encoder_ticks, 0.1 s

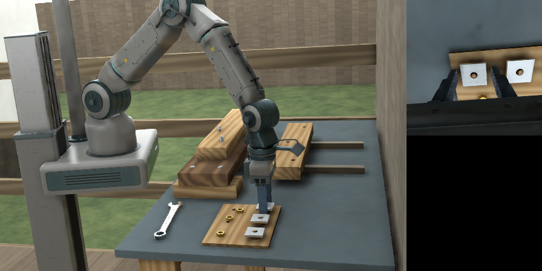R joints 28 45 -12 99 14 38 -34, 488 -318 28, 0 1 -100, -24 -97 -1, 54. Torso joints 494. Base. Camera 403 -1550 553, -4 96 -27, 100 2 -8
2368,2562,1913,3170,2211,2479,1661,54,494,0,0,2048

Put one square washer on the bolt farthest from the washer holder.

2368,2562,1913,3169,2211,2479,1662,14,494,0,0,2048
